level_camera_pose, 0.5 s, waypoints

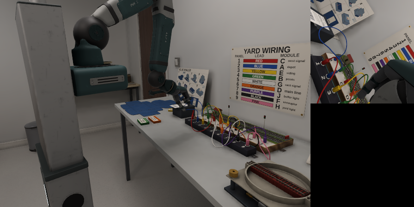R 144 257 936, 39 92 5, 63 -31 71, 17, tips 15 25 124, 15 70 126, 6 43 74. Base. Camera 417, -1 24 97, 100 4 0
R536564484539592505563469571017t500500500i500500500m500500500 B500500500

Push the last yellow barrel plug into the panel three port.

R536568458514598512596483523017i500500499
